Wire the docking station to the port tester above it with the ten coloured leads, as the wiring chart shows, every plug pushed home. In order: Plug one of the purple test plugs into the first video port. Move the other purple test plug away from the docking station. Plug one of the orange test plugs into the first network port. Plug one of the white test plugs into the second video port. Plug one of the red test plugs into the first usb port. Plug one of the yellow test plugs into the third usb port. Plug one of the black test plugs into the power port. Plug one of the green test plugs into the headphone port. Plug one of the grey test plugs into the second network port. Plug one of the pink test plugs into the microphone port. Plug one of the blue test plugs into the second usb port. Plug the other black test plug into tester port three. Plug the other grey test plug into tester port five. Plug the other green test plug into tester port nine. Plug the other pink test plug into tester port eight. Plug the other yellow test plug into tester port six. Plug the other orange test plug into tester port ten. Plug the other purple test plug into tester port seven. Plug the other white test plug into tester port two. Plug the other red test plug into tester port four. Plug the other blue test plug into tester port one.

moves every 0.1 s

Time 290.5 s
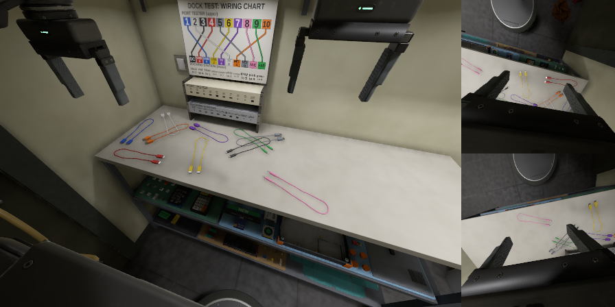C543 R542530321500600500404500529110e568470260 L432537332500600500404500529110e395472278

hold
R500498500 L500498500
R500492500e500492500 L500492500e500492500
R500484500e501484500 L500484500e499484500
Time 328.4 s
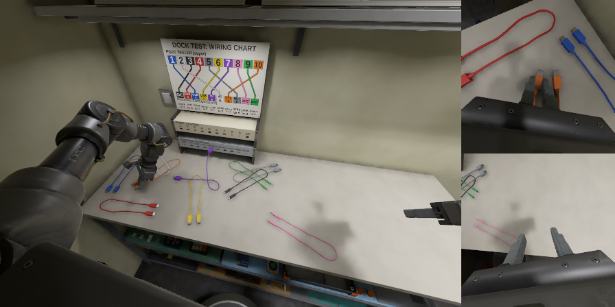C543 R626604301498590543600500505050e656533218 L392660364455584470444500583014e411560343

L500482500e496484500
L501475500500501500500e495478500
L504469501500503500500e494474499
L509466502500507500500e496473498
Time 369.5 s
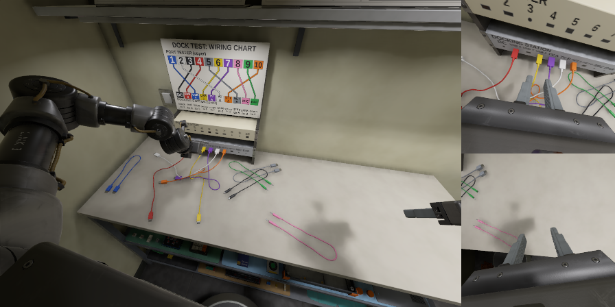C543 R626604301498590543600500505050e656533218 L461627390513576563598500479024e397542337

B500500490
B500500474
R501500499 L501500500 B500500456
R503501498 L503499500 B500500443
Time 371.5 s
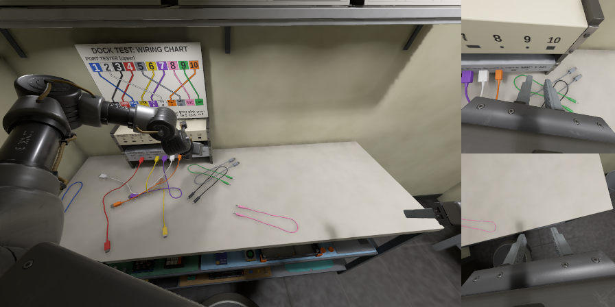C543 R626604301498590543600500505050e656534218 L461627388509577563599500485024e400542338

L502505472498474500512
L502507469499469500500
L502507469499466501500e581490516
L501506470498463501511e589478507
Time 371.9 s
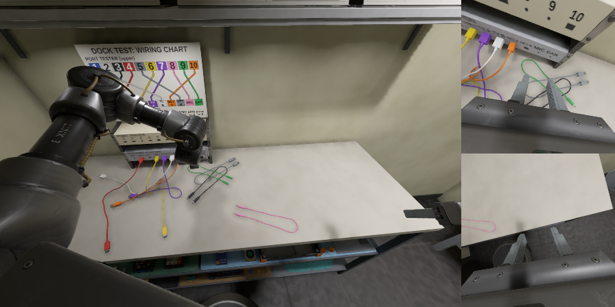C543 R626604301498590543600500505050e656534218 L462630376485578560597499525036e425540345

L499505472498459500500e585473498
L498504475498457500503e572478492
L499503478498457500500e557484490
L499502482498457499500e541492491
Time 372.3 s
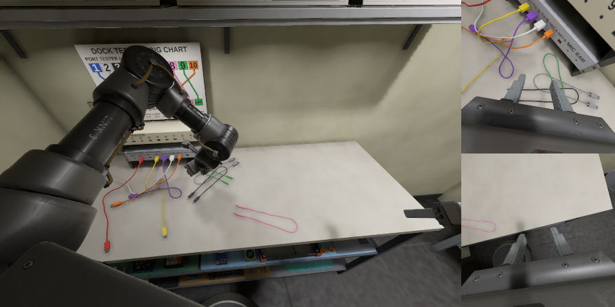C543 R625604301498590544600500505050e655534219 L461632366455580540567500575050e455530343

L499502486499458498500e524500495
L499502488499458498500e515503497
L499502488499458498500e507507500
L501504485499458498500e499513503
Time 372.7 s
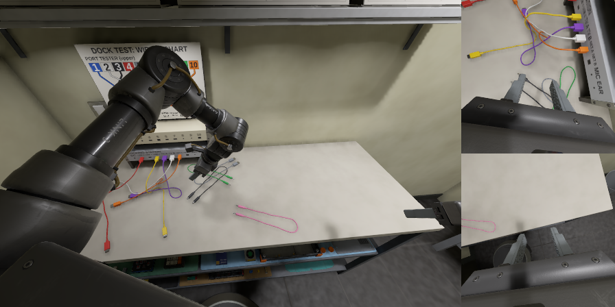C543 R626604301498590543600500505050e656534218 L461633360442581507512500599050e462531342

L502507481500458498500e496513504
L502513479500459498500e492515505
L502518479500461498500e484519507
L502524481501467498500
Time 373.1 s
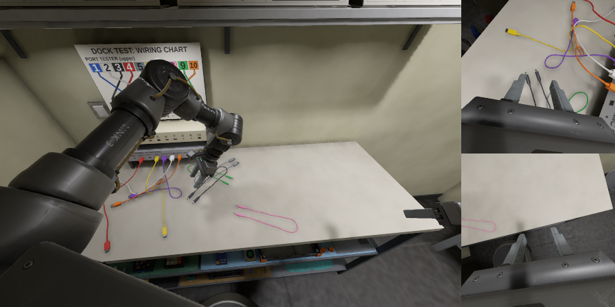C543 R626604301498590543600500505050e656534218 L462638352450583475454500589050e458538344

L502528485501475499500
L501527490500484499500
L501522496500493499500
L500515499
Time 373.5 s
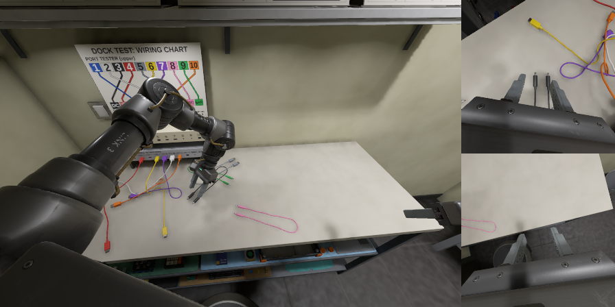C543 R626604301498590543600500505050e656534218 L463648348459584463433500574050e454548346

L500508499500500500500
hold
hold
hold
L500504500500496500471
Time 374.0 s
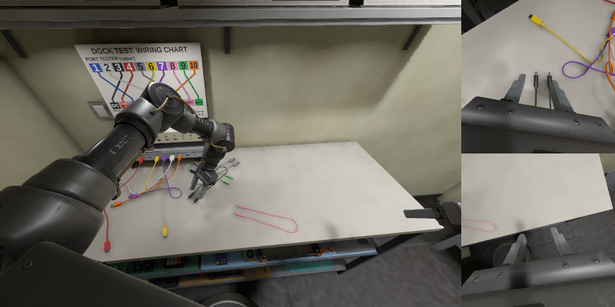C543 R626604301498590543600500505050e656534218 L463650348459584463433500574050e454550346

L500509499500492500500
L499515498500489500500
L498519498501487500500
L499518499501490499500
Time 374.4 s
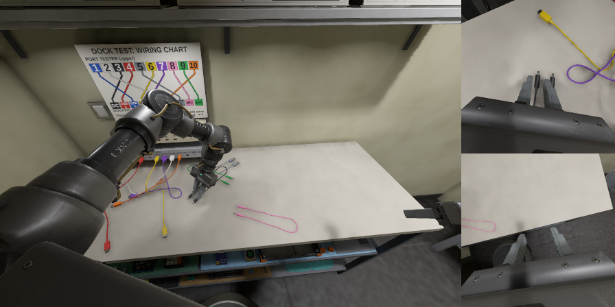C543 R626604301498590543600500505050e656534218 L462656347465584458423499563021e451556346

L500515499500494499500
L500510500
L500506500
hold
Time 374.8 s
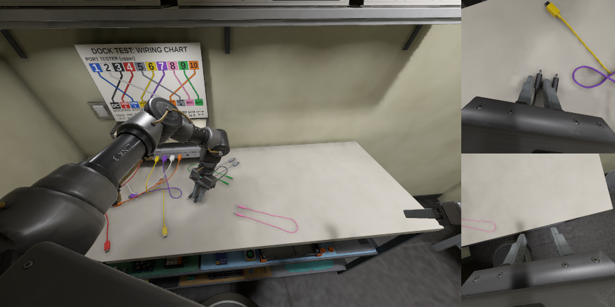C543 R626604301498590543600500505050e656534218 L462661347468584456419500559021e451560346

L500501499
L500500499500500500479
L500500500
hold
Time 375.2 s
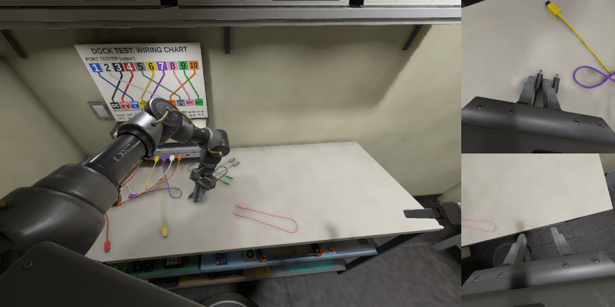C543 R626604301498590543600500505050e656534218 L463661347468584456419500559012e451560346

hold
hold
hold
L499496500
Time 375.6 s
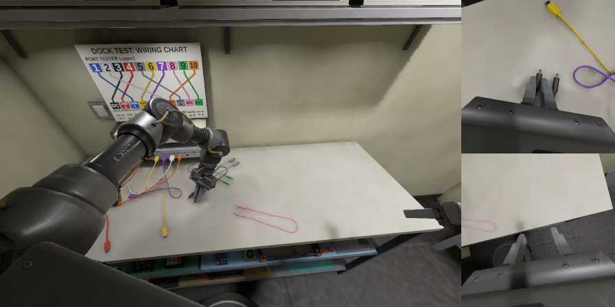C543 R626604301498590543600500505050e656534218 L462661347468584456419500559010e451560346

L499490500
L500481500
L500474500e495477501
L498468500501502499500
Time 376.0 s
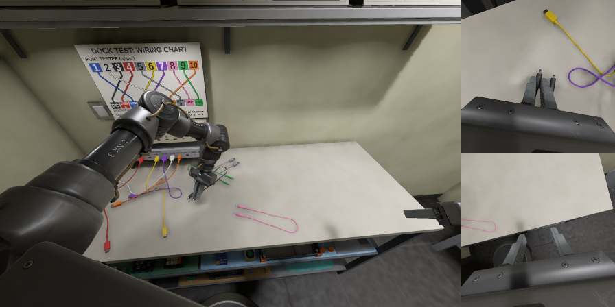C543 R626604301498590543600500505050e656534218 L462654347468584457419500559010e449554347

L494464501503504498500
L487466503506510495500
L479472505509516492500
L470478506511523487500
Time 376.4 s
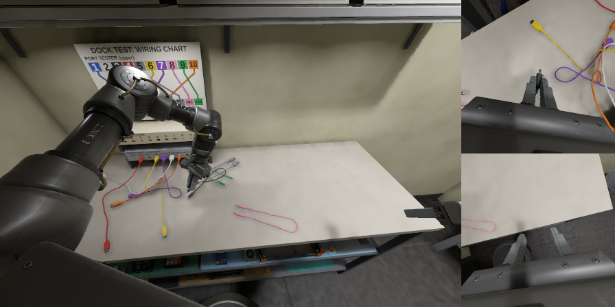C543 R626604301498590543600500505050e655533218 L457640348469590468429500570010e437539346

L465483506512528484500e432469487
L460488503511532482500e421482480
L459492500508535483500e419498475
L458495498505536486500e418511469
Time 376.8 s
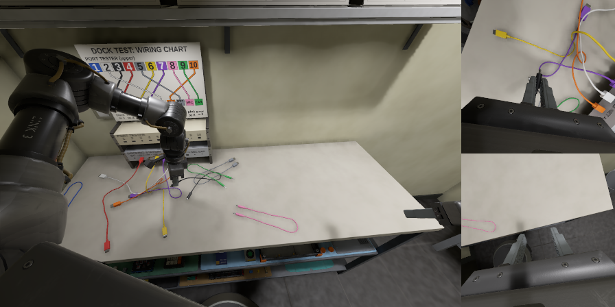C543 R626604301498590543600500505050e656534218 L442635350484598494467501594010e405532339

L457497498503537490500
L456500497501539493500
L457500499500540496500e450515466
L457499502500540500500
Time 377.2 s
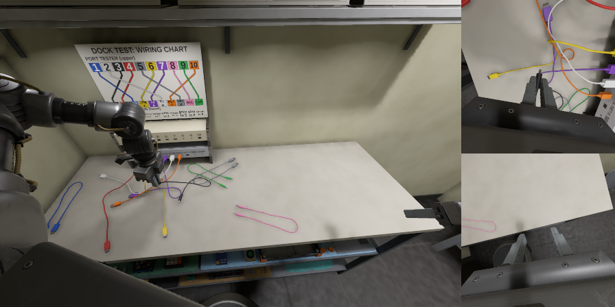C543 R626604301498590543600500505050e656534218 L424634349495600501522500598010e379537325

L456499505501539503500
L457499511503539506500
L458500518506539508500
L458501525510538510500
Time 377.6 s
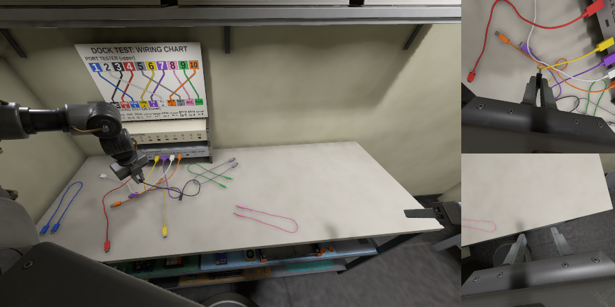C543 R626604301498590543600500505050e656534218 L406634354491599509570500571010e368541314

L459503529514536510500
L462505532518534510500e471525463
L465506532520531508500e470529456
L469507532519525506500e476523460
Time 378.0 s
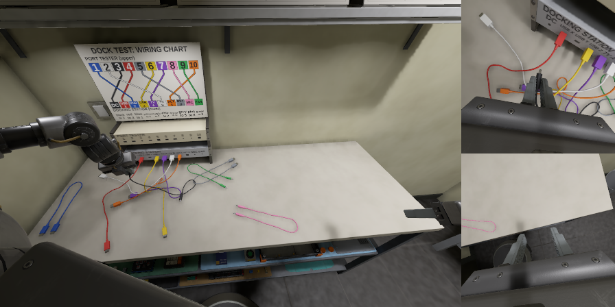C543 R626604301498590543600500505050e656534218 L390636366490593536596499529010e357550301

L476508532517520504500
L485510531512513502500
L491511528507507501500
L497509523
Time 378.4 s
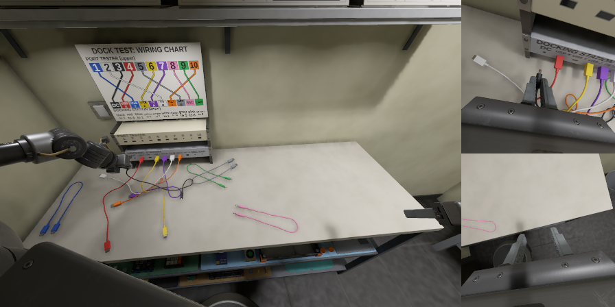C543 R626604301498590544600500505050e656534219 L382640379495585553600500509010e354554296

L500507517
L500504510
hold
hold
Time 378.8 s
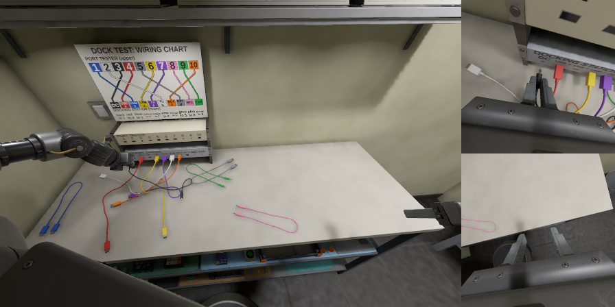C543 R626604301498590543600500505050e656534218 L382642384496584554600500508010e356554299

hold
hold
L501500503
L501500506
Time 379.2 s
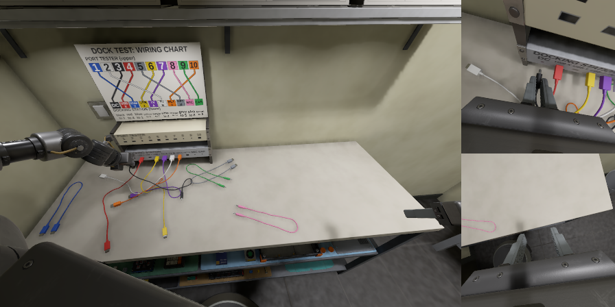C543 R626604301498590543600500505050e656534218 L382642384496584554600500509010e356554299

L500500509
L500500511
L500500512501501500500
L500500511
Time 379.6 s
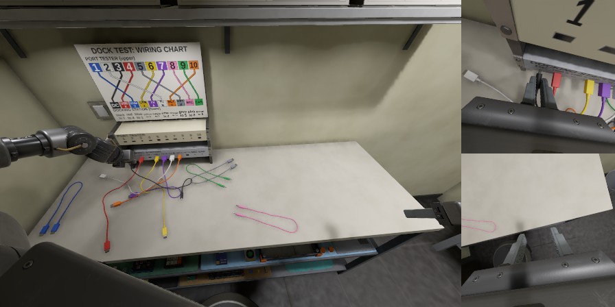C543 R626604301498590543600500505050e656534218 L382642388496584554600500508010e358553303

L499499510502500501500
L499499511
L499499511
L499499511
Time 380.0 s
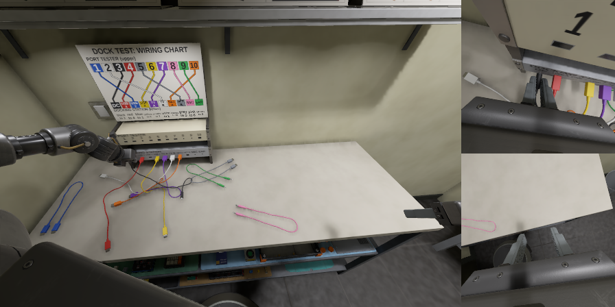C543 R626604302498590544600500505050e656534219 L382642391495584554600500508010e359553305

hold
hold
hold
L500500505
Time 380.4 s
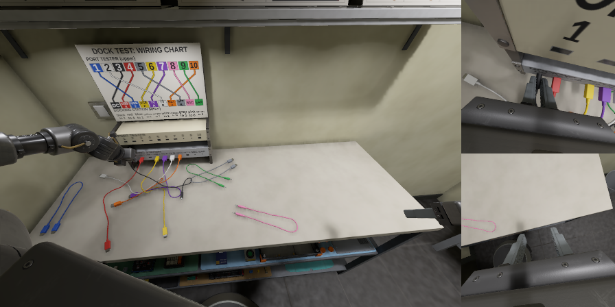C543 R626604302498590544600500505050e656534219 L382642391495584554600501508010e359553306

L500500503501500500500
L501500501
L501500499500500499500
hold
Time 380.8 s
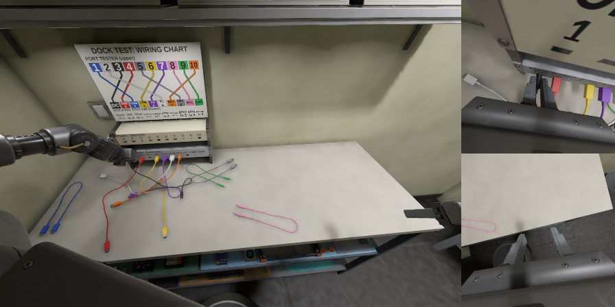C543 R626604301498590543600500505050e656534218 L382642390495584554600500508010e359553304

hold
hold
L501500500500500500510
L501500501
hold
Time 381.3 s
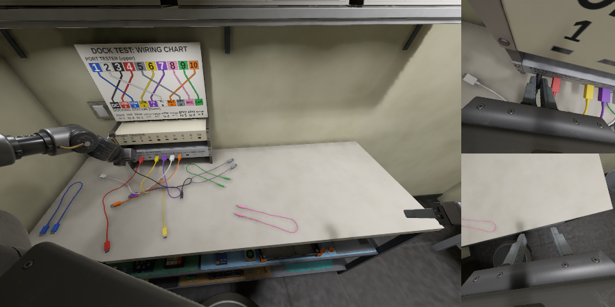C543 R626604301498590543600500505050e656534218 L382642391495584554600500509014e359553304

hold
L500498498
L500495494
L501489488
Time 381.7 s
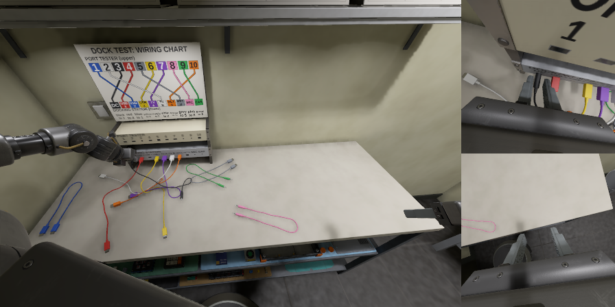C543 R626604301498590543600500505050e656534218 L382641390496584554600500508020e359553303

L502485482
L503479475
L505477468500502500500
L513479466500507500500
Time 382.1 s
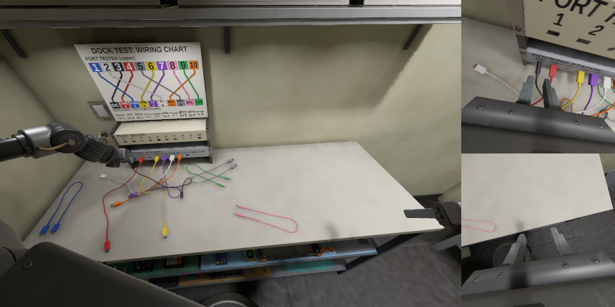C543 R626604301498590543600500505050e656534218 L383634380496584555600500508020e353553293

L524484466500513500509
L539492471500522500500
L552500475499530500532
L562505479499536500500
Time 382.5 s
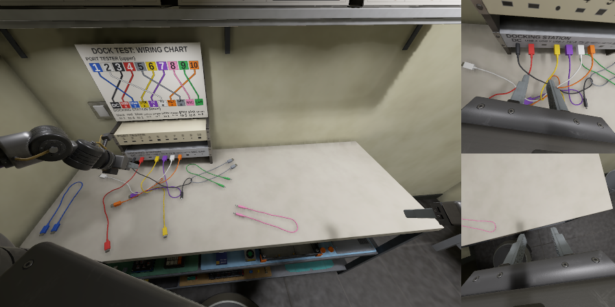C543 R626604301498590543600500505050e656534219 L398629367511584554598500479043e350555286

L568507482500540500527
L571507485500542500500
Re500500500 L570505489499542499505e518491538
L569503493499543499500e525488547
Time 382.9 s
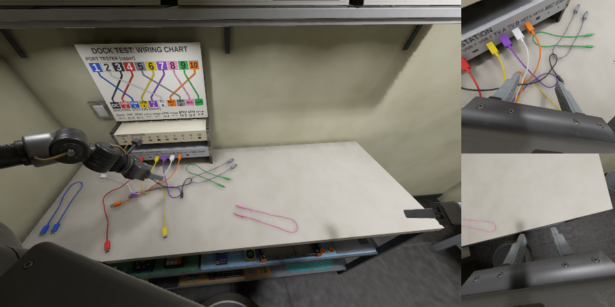C543 R626604301498590543600500505050e656534219 L426632361538584538570500429072e355553296

L568501498500543499500e534488553
L568502501500542499500e542488557
L567502503500542500500e551490559
L565504505500541500500e560491558
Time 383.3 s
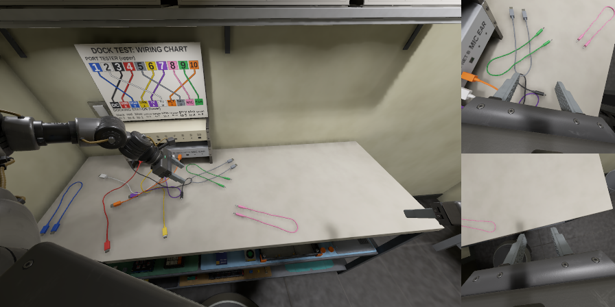C543 R626604301498590543600500505050e656534218 L454633360554584509517500401072e372548319

L563509507500540500500
L560515510500539500500
L556521511500537500500
L545526510500529499500
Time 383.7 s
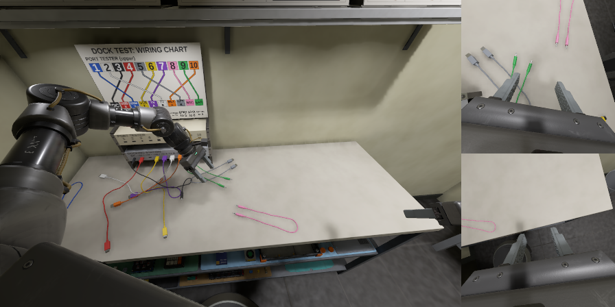C543 R626604301498590543600500505050e656534218 L479639364550584478461500408072e403548340

L533528508500521499500
L519525505500513500500
L509518502501506500500
L502511500501502500500
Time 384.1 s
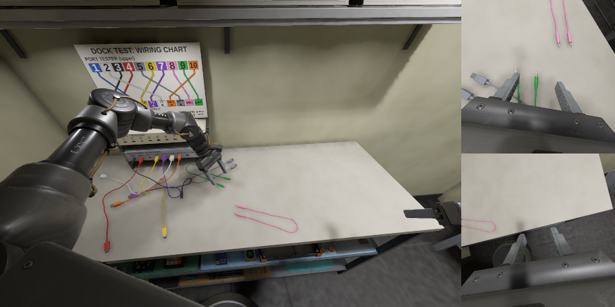C543 R626604301498590543600500505050e655534218 L489649366544584468441500419072e422554346

L500505500
hold
hold
L500500500
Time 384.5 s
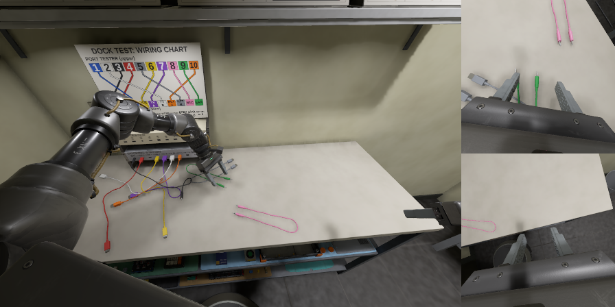C543 R626604301498590543600500505050e656534218 L489650366544584468441500419072e423555346

hold
hold
L499502500500499500460
L500504500500497500460
L500508499500494500460
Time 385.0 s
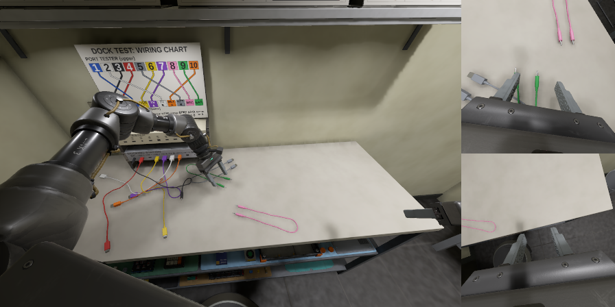C543 R626604301498590543600500505050e656534218 L489651366545584469443500418064e422556346

L499510499500493500460
L498513499500492500469
L499513500500493500500
L500514499500495500500
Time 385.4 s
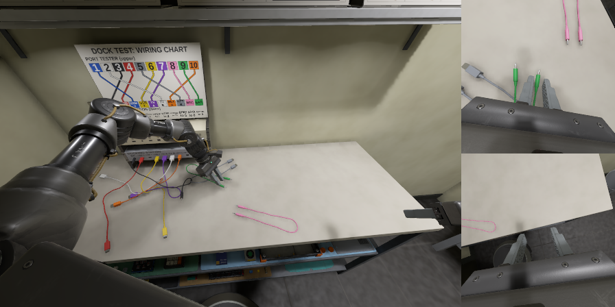C543 R626604301498590543600500505050e656534218 L489656366548584474452500412018e419560345

L500513499500497500500
L500510500
L500507500
hold
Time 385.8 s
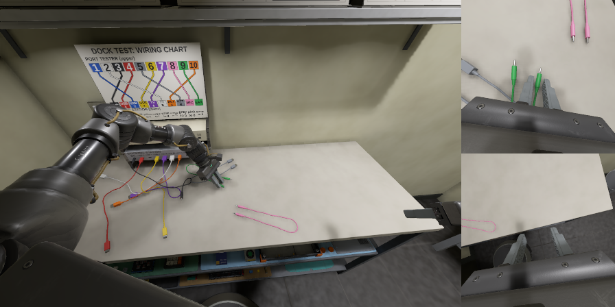C543 R626604301498590543600500505050e656534218 L489661366548584475454500411018e419563345

hold
hold
L500500500500500500481
hold
hold
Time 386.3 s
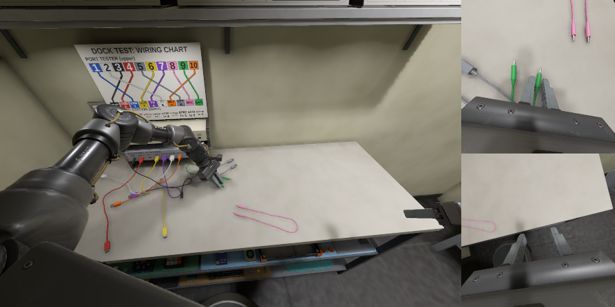C543 R626604301498590543600500505050e656534218 L489661366548584475454500411009e419563345

hold
hold
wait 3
L500495500
L500490500
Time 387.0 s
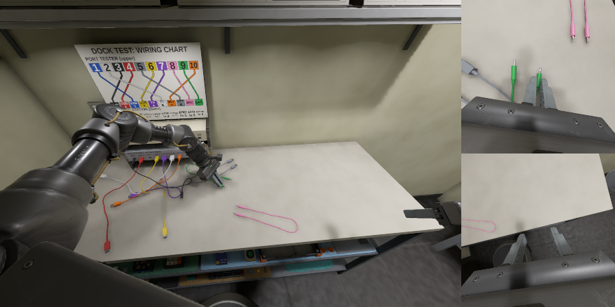C543 R626604301498590543600500505050e656534218 L489660366548584475454500411008e419563345

L500481500
L500474500
L499468499500497500500
L498465498500493500500
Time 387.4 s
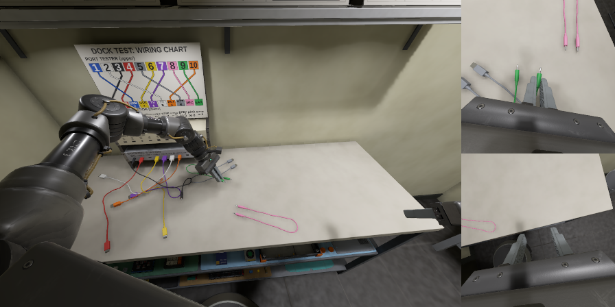C543 R626604301498590543600500505050e656534218 L489649366549584477457500410008e415556344

L495465496500485500500
L494468494500477500500
L491474493500469500500
L489479493500464500500e460493483
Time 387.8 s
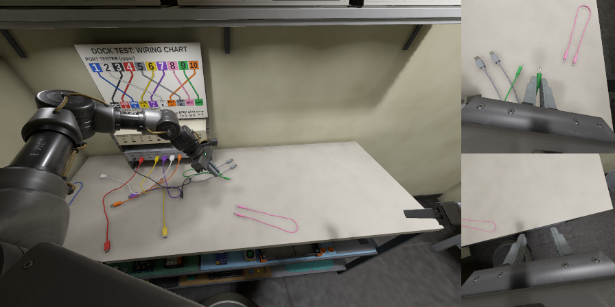C543 R626604301498590543600500505050e656534218 L486636364554584496492500400008e401551339

L487485495500462499500
L487490498500461499500
L487495501499461500500
L486497503499460500500
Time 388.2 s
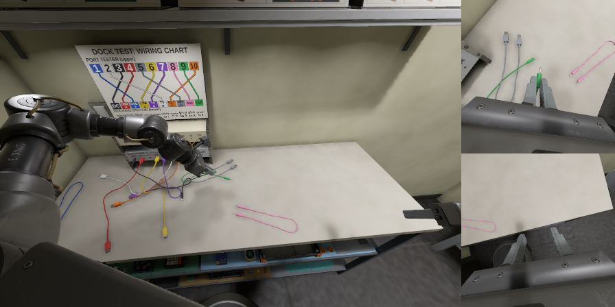C543 R626605301498590543600500505050e656534219 L480633363548584525547500411008e390551334

L486500507500460500500e509494505
L485501510500460500500e518492510
L484502515500461501500e529491516
L484503519500461501500
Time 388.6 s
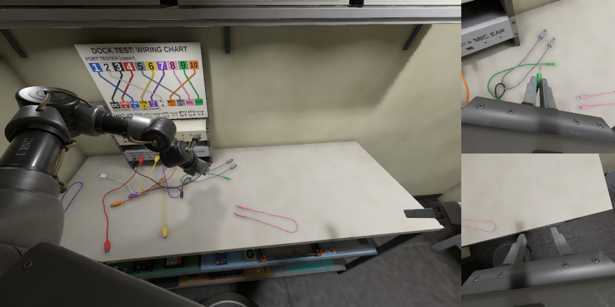C543 R626604301498590544600500505050e656534218 L474633368527584547587499451008e396548337

L483506523500461501500
L483508525500463501500
L485511528500468501500
L487513528500475501500
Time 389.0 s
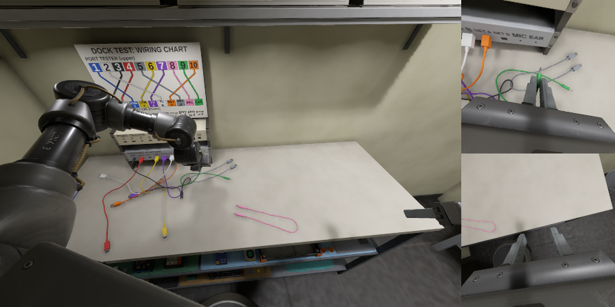C543 R626604301498590543600500505050e655534218 L467636378502584554600499498008e411547343

L490514527500484501500
L493513525500492501500e511507504
L497510521e506505503
L498506515e501504502
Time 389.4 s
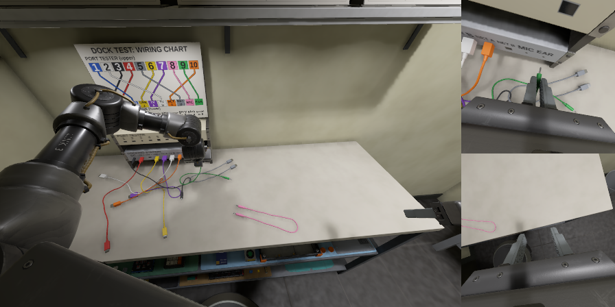C543 R626604301498590543600500505050e656534218 L465641388495584554600500509008e416550344

L499503508e499503501
L499502503e500500500
hold
hold
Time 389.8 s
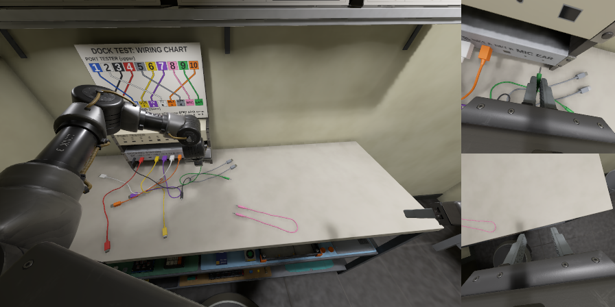C543 R626604301498590543600500505050e656534218 L465642390495584554600500508008e416550345

L500500500
hold
hold
L500500502
L500500505
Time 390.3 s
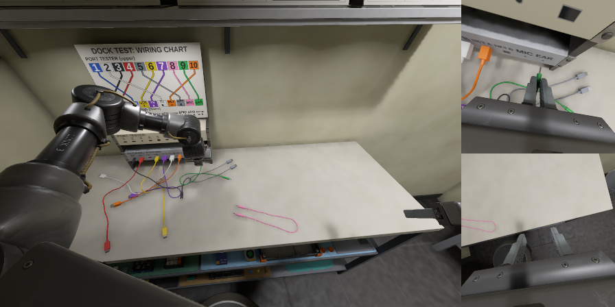C543 R626604301498590543600500505050e656534218 L465642390495584554600500508008e416550345

L500499509
L500499512501500500500
L499500512
L499500512501500500500
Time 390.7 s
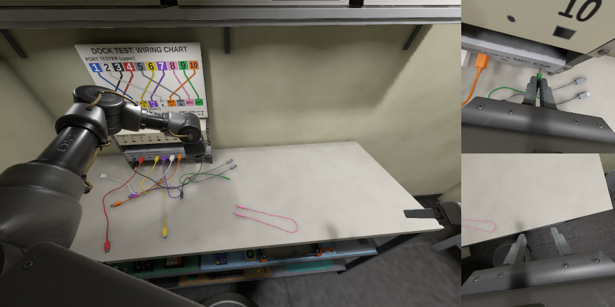C543 R626604301498590543600500505050e656534218 L465642394495584555600500508008e417551345

L499500511
L499500512502500500500
L499500511
L499500511
